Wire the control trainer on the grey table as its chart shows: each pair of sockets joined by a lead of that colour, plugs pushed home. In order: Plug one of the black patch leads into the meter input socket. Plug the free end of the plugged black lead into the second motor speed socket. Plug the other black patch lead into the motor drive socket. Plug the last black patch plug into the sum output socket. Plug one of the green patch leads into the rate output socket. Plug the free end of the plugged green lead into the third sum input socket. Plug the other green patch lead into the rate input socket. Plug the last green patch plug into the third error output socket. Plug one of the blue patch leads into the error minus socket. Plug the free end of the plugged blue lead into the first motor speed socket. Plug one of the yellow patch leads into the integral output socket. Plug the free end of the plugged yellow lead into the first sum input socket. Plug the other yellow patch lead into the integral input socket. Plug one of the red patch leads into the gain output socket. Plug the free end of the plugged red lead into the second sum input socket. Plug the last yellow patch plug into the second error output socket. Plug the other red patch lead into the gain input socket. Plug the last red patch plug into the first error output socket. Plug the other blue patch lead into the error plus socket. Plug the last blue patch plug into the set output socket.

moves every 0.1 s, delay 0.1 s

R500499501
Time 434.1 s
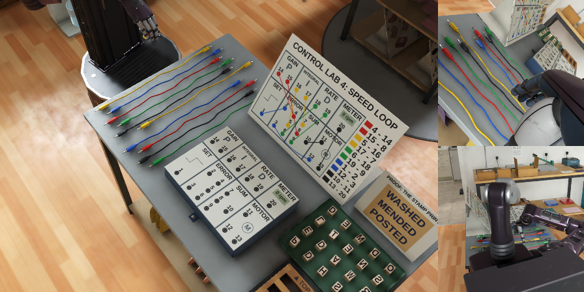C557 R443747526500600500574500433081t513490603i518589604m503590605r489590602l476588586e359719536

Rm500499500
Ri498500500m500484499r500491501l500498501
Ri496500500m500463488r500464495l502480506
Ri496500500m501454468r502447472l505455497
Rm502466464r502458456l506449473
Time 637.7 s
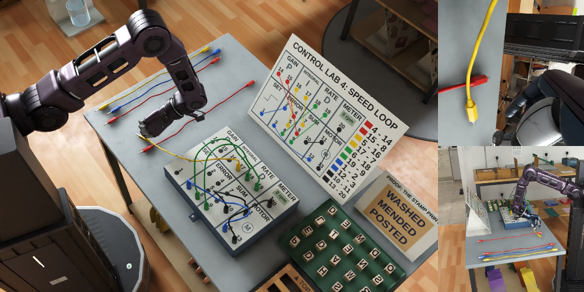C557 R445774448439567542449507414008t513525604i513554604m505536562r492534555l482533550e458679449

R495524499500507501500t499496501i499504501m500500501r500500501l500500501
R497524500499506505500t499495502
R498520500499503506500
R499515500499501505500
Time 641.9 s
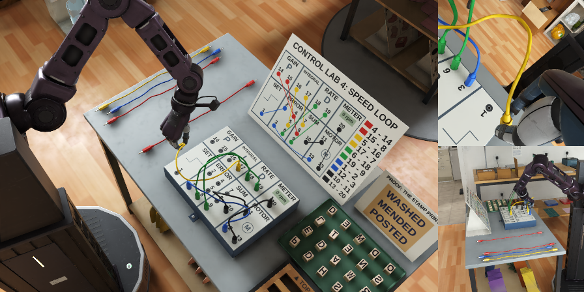C557 R477754419516599500437510423001t513530604i513550606m506538553r492536547l481535543e438663461

R542506465483503483500
R539509467485503485500
R534511471488503488500
R528512475490502492500
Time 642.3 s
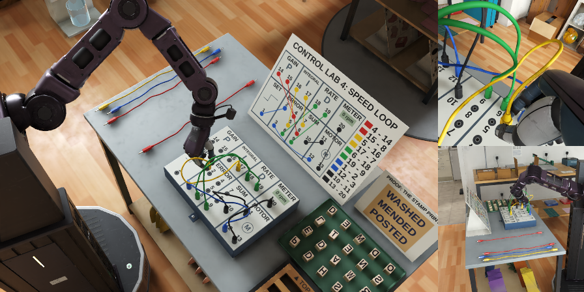C557 R494756404536590476435506424001t514530604i513550606m506538553r492536547l481535543e446677466

R523512480492502494500i502485494
R517512485494501496500
R511511490496501498500t500511496i502487495
R506509494497501500500t499507498i501491497
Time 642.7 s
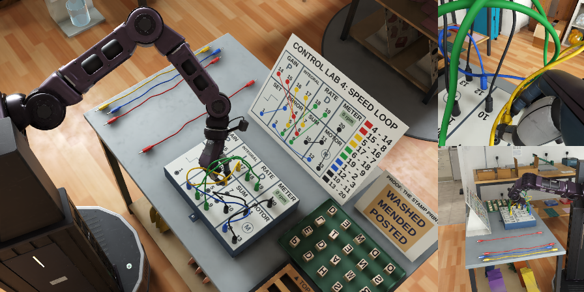C557 R504761396542584466434503425001t514530604i513550606m506538553r492536547l481535543e453689464

R502507497498501501500t499506498i501493498m500500501l501500501
R500504498r500499501
R500502500499500500500m500500502
R499501500
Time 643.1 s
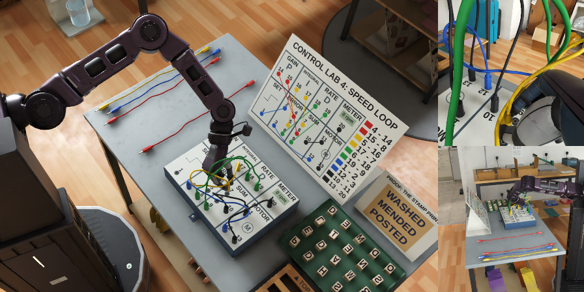C557 R505763394541584463433500426002t514530604i513550606m506538554r492536548l482535544e456693463

hold
hold
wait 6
R499501500501500501500
R498503500501500503500
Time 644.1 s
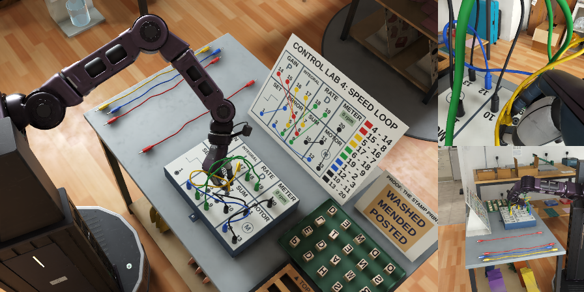C557 R505764394541584463433500426002t514530604i513550606m506538555r492535548l482535544e456693463

R498504500501500504500
R498505500
R498505500500500501500
R498505500
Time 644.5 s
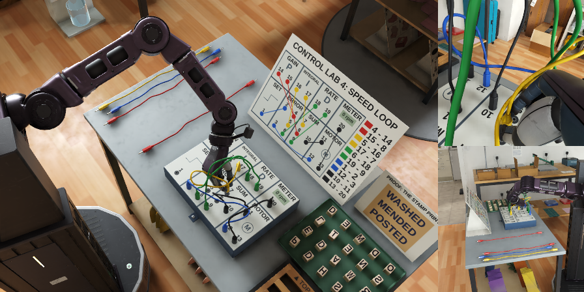C557 R505765394537586464433498426002t514530604i513550606m506538555r492535548l482535544e457694462

R499504500
R499504500
hold
Ri501492497r500500501l500499501
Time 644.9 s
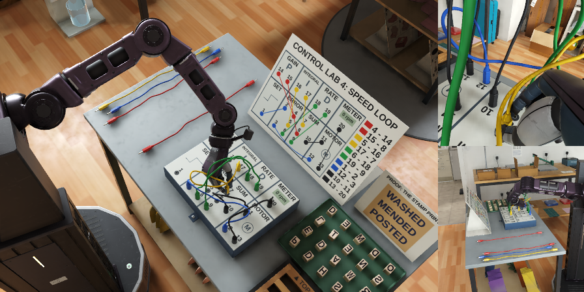C557 R504767394537586464433498426002t514530604i513550606m506538555r492535548l482535544e457695461

R499499500t500509498i502489497m500500499r499500500
Rt500509497i502490497l500500499
Rm500500498r500501499
Rr500501499
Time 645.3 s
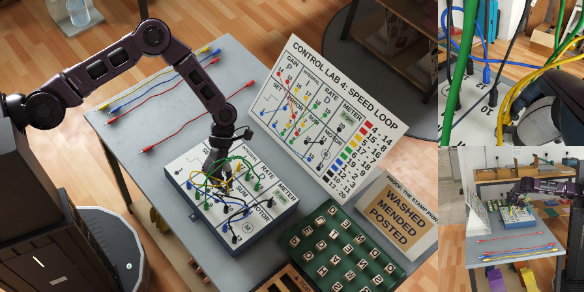C557 R504767394537586464433498426002t514530605i513550606m506538554r491535549l482534544e457695461

hold
hold
R499500500501500501500t500513496i502486495
R500501501t501519493i503480492
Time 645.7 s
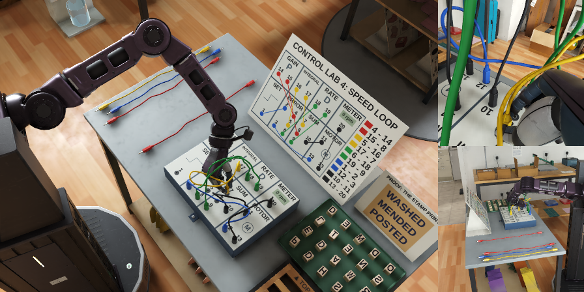C557 R504767394537586464433498426002t514530604i514550606m506538553r491536548l482534543e457695461

R500503501501500502500i503480491
R500504501502500502500t502521491i504478490r500500499
R501507501t502525488i505474487
R502509502t503529485i506471484l500501500
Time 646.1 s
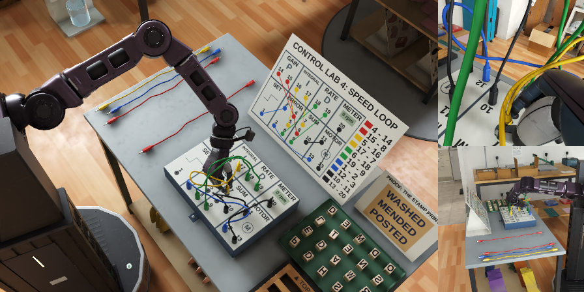C557 R505768394535587466432498426000t514530604i513549605m506538553r491536547l482534543e458695460

R502510503t503532483i507468481
R501511504t504534480i508465478
R502513504t505537476i509462473
R503512504t504537476
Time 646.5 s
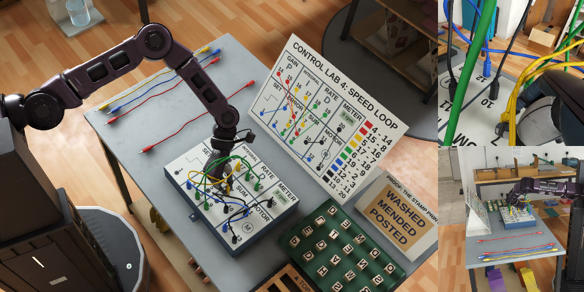C557 R505771395534587465432497426000t515534603i513551606m506538553r491536547l482535543e459698459

Rt504535478
Rt504532479
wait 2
R498501499t503528482i508460476
R496499496t500512494i504474489m500499504r500499503l501499503
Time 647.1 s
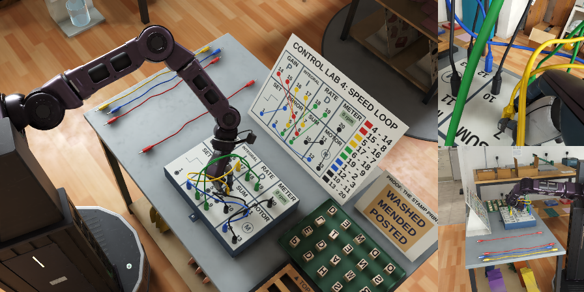C557 R506772395534587465432497426000t515537602i513555606m506538553r491536547l482535543e459698459

R496499496t499493501i501495498m500498505r500498507l501498504
R497499498t498487502i499504500m499500505r500499505
Rt497488501i498506500m499500505
Rt498490501i498506500m500500502r500500502l500500501
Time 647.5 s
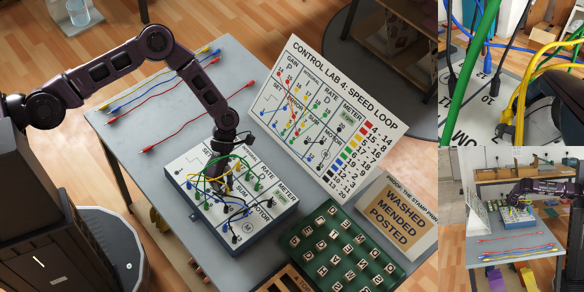C557 R505772394534588466433498426003t514529604i514553605m506536558r492534553l482534547e459698459

Rt499497500i499502500m500500502l500500501
Rm500500502l500500501
R498498501r500500501l500500501
R496490503502500499500l500500501
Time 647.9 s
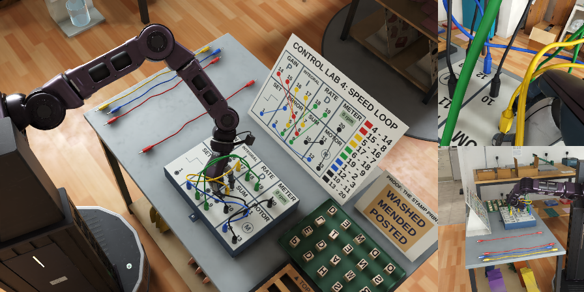C557 R505772394534588466433498426014t512521604i512558606m505536562r492534554l482533548e459697459

R493480507505500498500l500500501
R488468517510503496500l500500501
R485460530515507495500i501499500
R485465545520512496500
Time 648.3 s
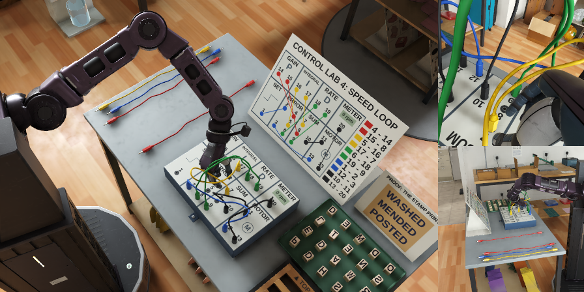C557 R501760402538589476430512430013t512521604i512558606m505536562r492534555l482533549e453684462

R488476556523515497500
R491487565523518498500
R493494568522519499500i499500500e490485499
R493499570522520501500e495492499
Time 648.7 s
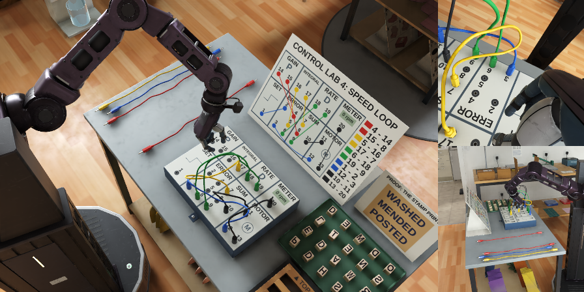C557 R498754424539592494418531452013t512521604i513557606m505536562r492534555l482533549e447673462

R493501570523521503500t501501500e499495496
R493502569523521505500
R493501567524522506500
R491501566525522507500e509495482
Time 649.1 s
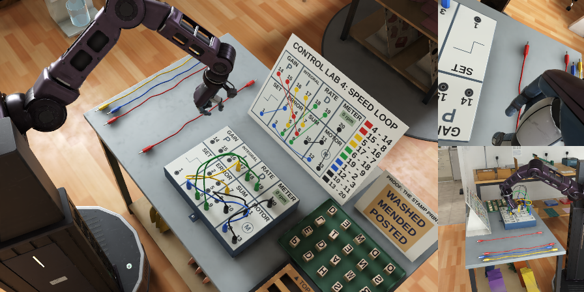C557 R496754453537592511408538489013t513522604i512557606m505536562r492534555l482533549e445670461

R490500565525522507500e509494481
R489500567526522505500e506495486
R488500568526522502500e503496490
R487501569524521500500e503498493
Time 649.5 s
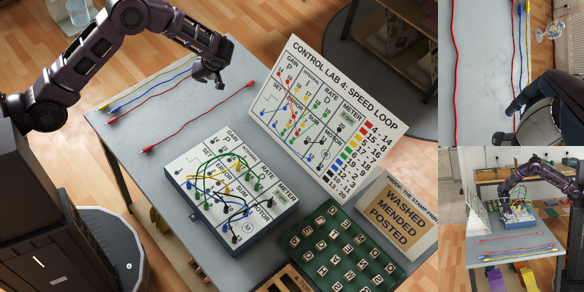C557 R493754481537587532409528530013t513522604i512557606m505536562r492534555l482533549e447668455

R487501570523520500500e505502495
R488503571521518499500
R488506571519517499500
R488513569516514500500e519529503
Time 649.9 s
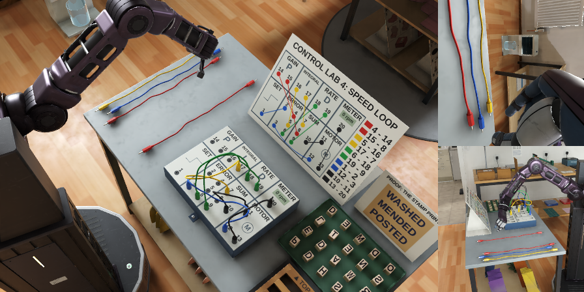C557 R490755510549575545422515560013t513522604i512557606m505536562r492534555l482533549e449668453

R489521564514512500500e522541507
R491530554510508500500
R492535541506505500500
R495532524
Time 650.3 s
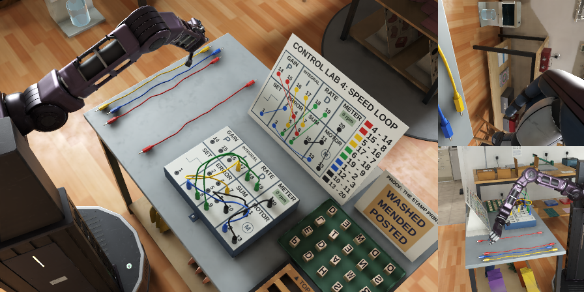C557 R487764534556567548432505573013t513522604i512557606m505536562r492534555l482533549e456682455

R497523511502501499500
R498511503
R499504500
hold
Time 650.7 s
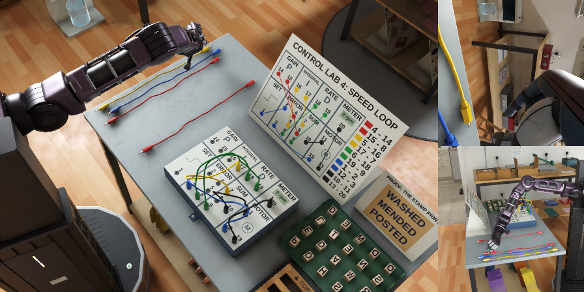C557 R486772539558566549433504574013t513522604i512557606m505536562r492534555l482533549e460695456

hold
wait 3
R497499499
hold
hold
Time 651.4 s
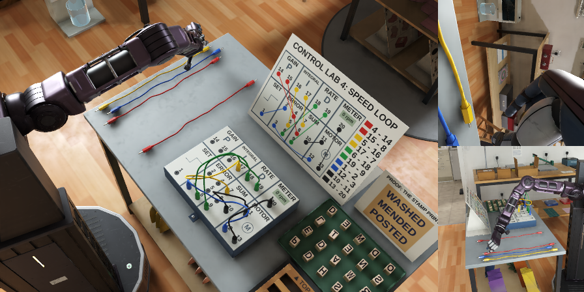C557 R486772539558566549433504574013t513522604i512557606m505536562r492534555l482533549e460695456

hold
R499506502501501499500t500501500i500498500
R500514504503501498500
R501523505504501496500
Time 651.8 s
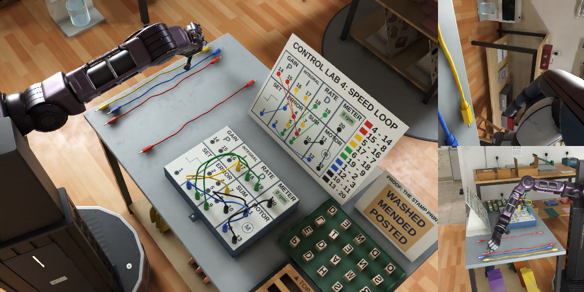C557 R486773540558565549433504574012t513522604i512557606m505536562r492534555l482533549e461696456

R501528506505501494500
R501527503504501495500
R500521501
R499513500501501499500
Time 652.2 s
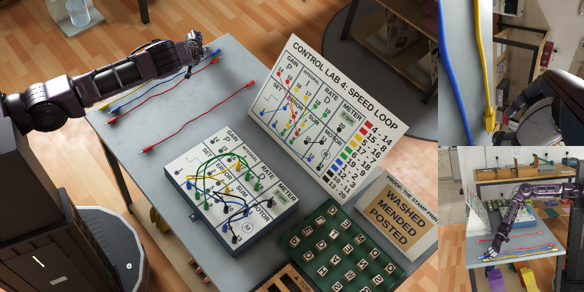C557 R487783542563559552434504575011t513523604i513556606m505536562r492534555l482533549e463710455

R498507500
R498503499
hold
hold
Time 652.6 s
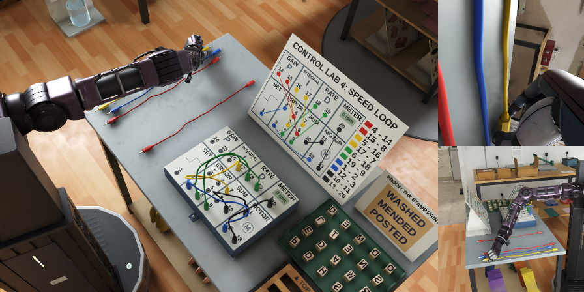C557 R488787542564557552435503576011t513523604i512556606m505536562r492534555l482533549e463715454

hold
Rt500504500i501493500l501499501
hold
Rt500504500i501492499
Rt499504500i501491499
Rt499504500i501492499
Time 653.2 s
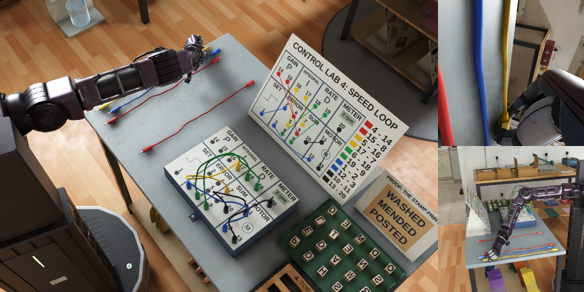C557 R487787542564557552435503576005t513526604i513552606m505536562r492534555l482532550e463715455

Rt500503499i501494498
Rt501508497i502490496m500500498r500500499l500500498
Rt502513495i503485494m500500497r500500497
Rl501500498
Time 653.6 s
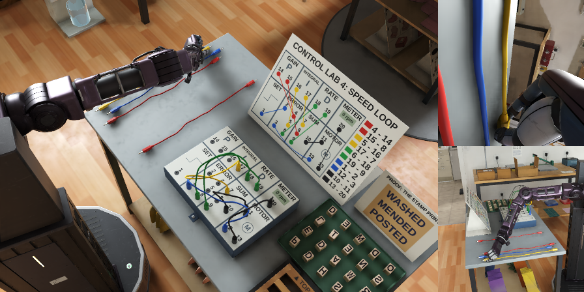C557 R487787542564557552435503576003t513527604i513549606m505536562r492534555l482532550e463715454

Rt501513496i502485494m500500497r500500498l501500498
Ri502485494r500500498l501500498
Rm500500497r500500498l500500498
Rr500500498l500500498
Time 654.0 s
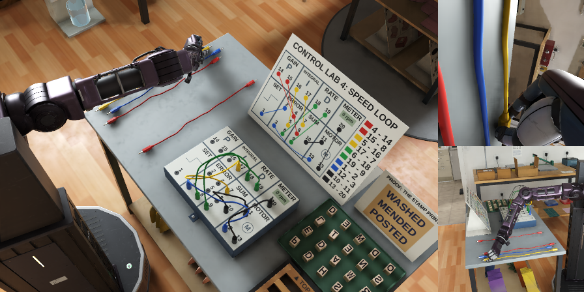C557 R488787542564557552435503576002t513528604i513549606m505537558r492534552l483533547e463715454

hold
R499498499m500500498r500500498l500501498
R499494498499499500500
R499486496498498500500t501511497i502488496m500500498r500501498
R499478492497497500500t500507498i501492498m500501498l500501499
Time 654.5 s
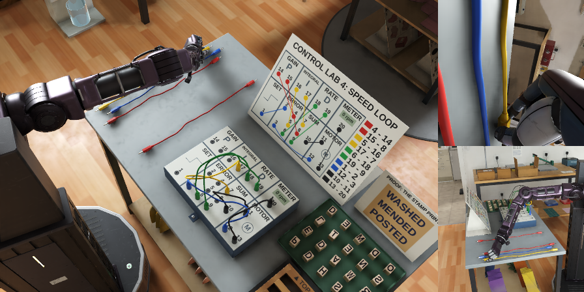C557 R488787542563558552435504576002t513528604i513548605m505537555r492534549l482533544e463713455

R501472487494495500500t500506498i501494498m500501499
R503469481491493500500t500507498i501493498l500501500
R505465475488491501500t500509498i501491497r499501500e482449509
R505463469485489501500t501510497i502490497e473448515
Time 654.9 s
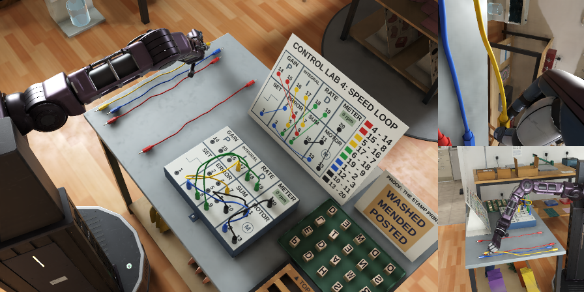C557 R489776537560562551430509570003t513527604i513548606m505538554r492535548l482534543e461697456

R504463463482486501500t501511497i502489496e468454518
R506466459480485501500t501513496i502487495m500500499r500501499l500500499
R507471456478484501500t500514495i502486494
R508477454477484500500i502487495
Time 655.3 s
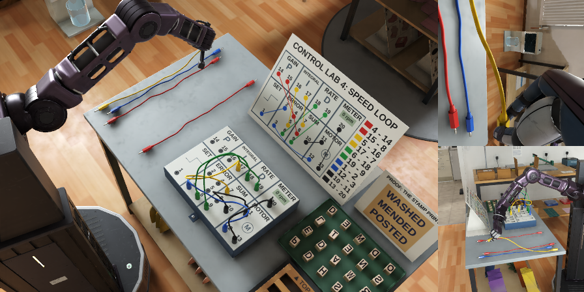C557 R490762522549574546418522553003t514528604i513548606m505538553r491536548l482535543e450678462

R508482454477484499500
R508487455478485497500
R507491456479485496500e492501510
R507495458479485495500
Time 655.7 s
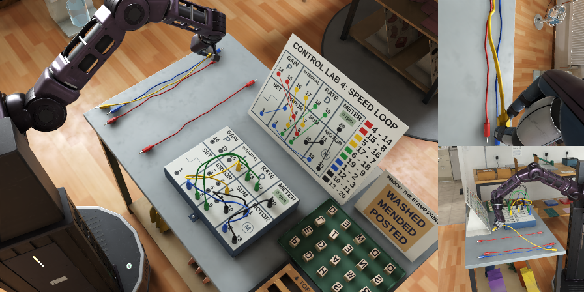C557 R494754501542586529409537520002t514528604i513548606m505538553r491536547l482535543e443673466

R506497459480485494500
R506499459481484493500
R506500459482484493500
R506501459483485494500
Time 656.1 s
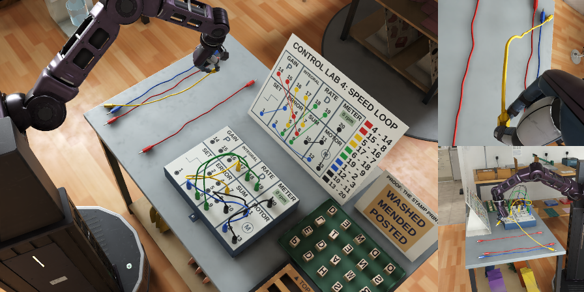C557 R496753483544589514412546490002t514528604i513548606m505538553r491536547l482535543e440673469

R506502458483485495500e494504508
R506501456482485495500e495506509
R507500453482485496500e496506508
R507500450481485498500
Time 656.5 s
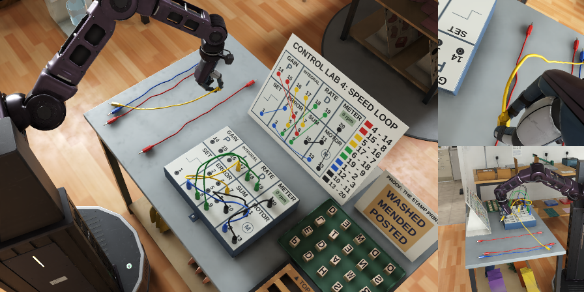C557 R499754465549587502420545461002t514528604i513548606m505538553r491536547l482535543e437674472

R508501448481486500500
R509503447480487501500
R509505449480489502500
R508507452481492503500
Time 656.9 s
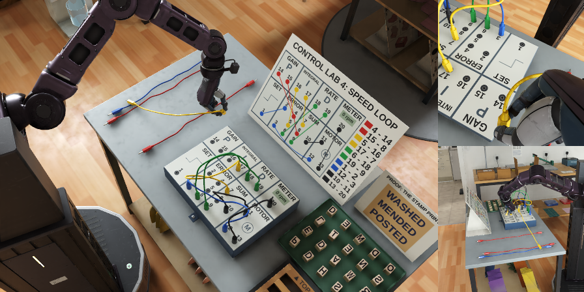C557 R502754446549587490429533438002t514528604i513548606m505538553r491536547l482535543e439676472

R507509457482494503500t500513496i503485494e513527504
R506511464484496504500e513526502
R504512472487499504500t500511496i502487495e515522497
R503513479490500503500t500510497i501488496e516515492
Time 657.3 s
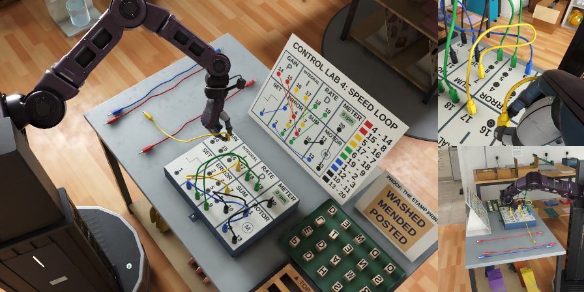C557 R505758428546585473434512426002t514528604i514548606m505538553r491536547l482535543e443685473

R501512486493501503500t499506499i500493498e514511491
R500509493496501502500m500500501r500499501l500500501e511509493
R499507497498501501500m500500502e507506495
R499504499499501500500t500507498r500499502l501500502
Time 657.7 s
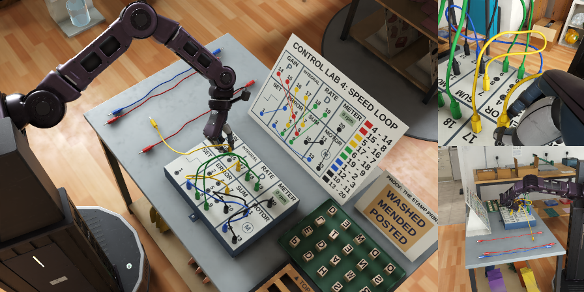C557 R506763421541583464433501426003t513527605i513548606m505538553r491536547l482535543e449690470

R499502499
hold
hold
hold
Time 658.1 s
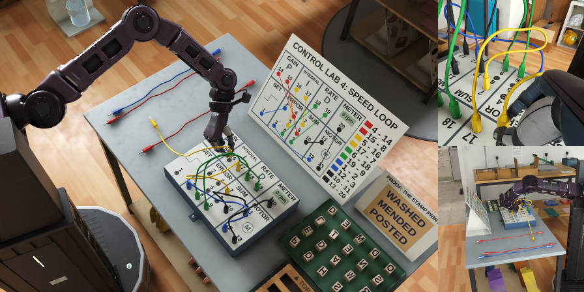C557 R506764421541583463432500426003t514527605i513548606m505538555r491535549l482535545e450691470

hold
hold
hold
R499499501
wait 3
R499501500
R499503500499500501500
R499504500
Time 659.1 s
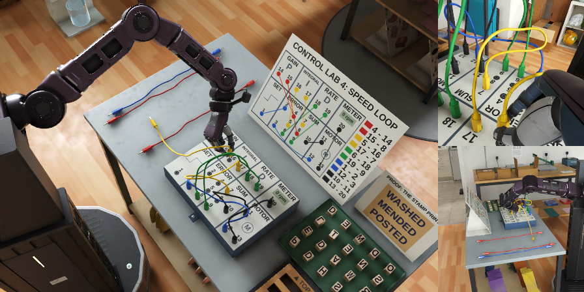C557 R506764421541583463432500426003t514527605i513548606m505538555r491535549l482535545e450691470

R500504500498500501500
R499505500e505503496
R499506500e505502495
R499505500e504502496
